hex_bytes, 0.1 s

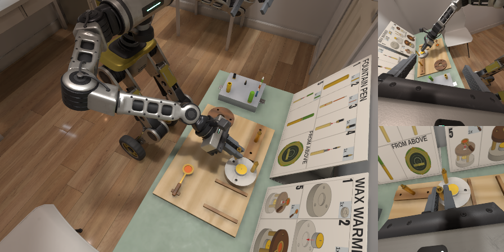R 167 651 361, 78 56 -29, -35 0 -94, 13. L 206 425 776, -47 41 -78, -65 43 62, 110. Camera 747, 1 82 58, 100 -2 0

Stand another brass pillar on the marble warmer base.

7F6812802800800800FFF800800800800800800000
